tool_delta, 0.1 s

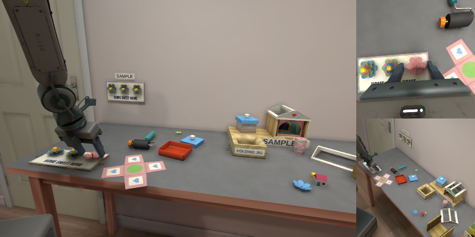R -280 265 526, 8 90 43, 99 0 -17, 63. Base. Camera 294, 1 26 96, 100 -2 0

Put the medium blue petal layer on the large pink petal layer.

R502500497
